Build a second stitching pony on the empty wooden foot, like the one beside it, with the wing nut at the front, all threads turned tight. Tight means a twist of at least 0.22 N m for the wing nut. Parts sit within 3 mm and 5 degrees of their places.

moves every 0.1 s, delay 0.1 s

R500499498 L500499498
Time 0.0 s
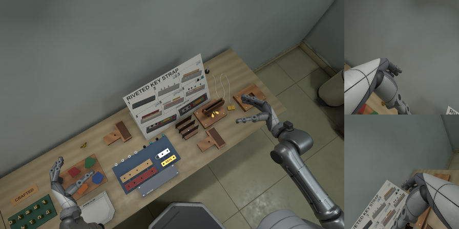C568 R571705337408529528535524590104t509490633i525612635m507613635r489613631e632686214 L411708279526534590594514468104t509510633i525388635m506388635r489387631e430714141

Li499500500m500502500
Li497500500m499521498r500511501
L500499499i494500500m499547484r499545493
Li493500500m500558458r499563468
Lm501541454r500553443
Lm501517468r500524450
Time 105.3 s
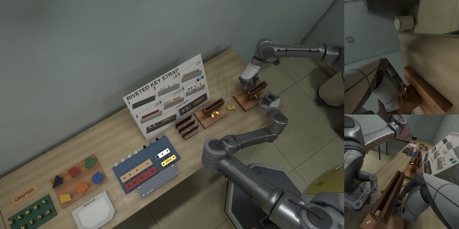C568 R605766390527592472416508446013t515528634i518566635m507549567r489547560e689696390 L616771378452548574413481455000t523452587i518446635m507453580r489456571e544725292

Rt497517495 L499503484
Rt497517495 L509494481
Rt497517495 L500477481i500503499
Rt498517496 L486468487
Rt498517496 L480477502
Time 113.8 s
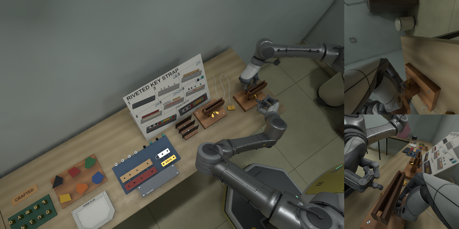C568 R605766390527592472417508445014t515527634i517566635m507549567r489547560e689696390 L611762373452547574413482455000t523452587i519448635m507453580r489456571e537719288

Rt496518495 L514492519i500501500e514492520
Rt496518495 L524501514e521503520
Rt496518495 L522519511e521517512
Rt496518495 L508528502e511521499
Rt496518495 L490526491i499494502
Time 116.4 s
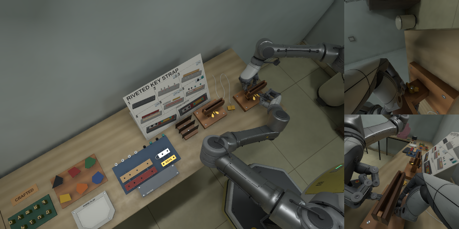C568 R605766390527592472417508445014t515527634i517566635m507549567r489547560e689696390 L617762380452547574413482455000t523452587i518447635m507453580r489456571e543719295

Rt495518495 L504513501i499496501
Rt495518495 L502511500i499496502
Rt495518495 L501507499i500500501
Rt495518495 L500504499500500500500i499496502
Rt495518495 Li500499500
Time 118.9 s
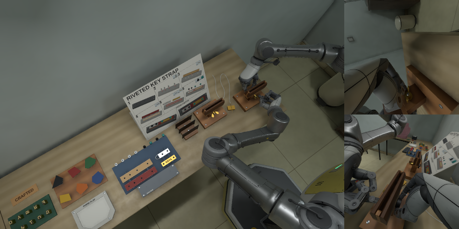C568 R605766390527592472417508445018t514525634i517568636m507549567r489547560e689696390 L620765378452547574413482455000t522453587i519451633m507453580r489456571e545722295

R500499498t498491500i499513500m500498508r500499505 L513467480i500497501
Rt499490500i500514500m500500507r500499506 L508459486
R500498499t498490500i500512500m500500507r500499506 L504460492e498474511
R499492501t498490500i500511500m500500506 L502475496
R497484502t498490500i500511500r500498504
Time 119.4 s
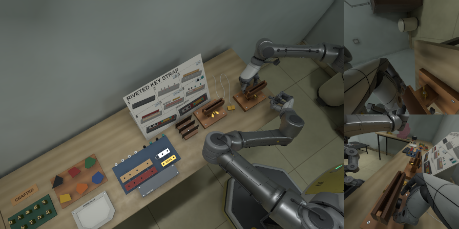C568 R605765390527592472417508445042t512510634i516588636m507548577r489545569e689696390 L625748371452547574413482455000t522452587i519450634m507453580r489456571e545713299

R495476503t499493500
R496471503e494485500
R497469502t500500499e493483501
R497469501t500502500
R498472500t500502500
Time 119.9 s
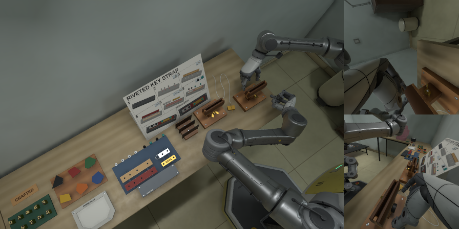C568 R603751392527592472417508446051t511504634i516596636m507547580r489543571e688688390 L625748371452547574413482455000t522452587i519450634m507453580r489456571e545713300

R499475501
R500481499t500501500
R500486499
R500492499
hold
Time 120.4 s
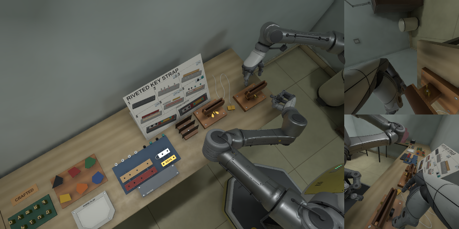C568 R602742393527592472416508446050t511505634i516596636m507547580r489543571e688684390 L625748371452547574413482455000t522452587i519450634m507453580r489456571e545713300

hold
L500499499
hold
hold
hold
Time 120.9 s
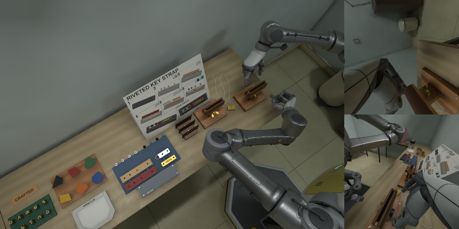C568 R602742393527592472417508446050t511505634i516596636m507547580r489543571e688684390 L625748371452547574413482455000t522452587i519450634m507453580r489456571e545713300

hold
hold
hold
hold
hold
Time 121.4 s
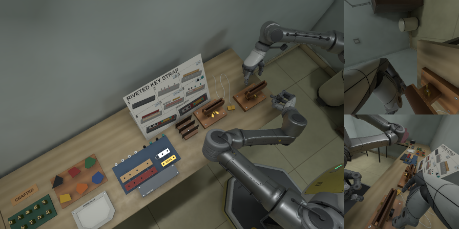C568 R602742393527592472417508445050t511505634i516596636m507547580r489543571e688684390 L625748371452547574413482455000t522452587i519450634m507453580r489456571e545713300

done
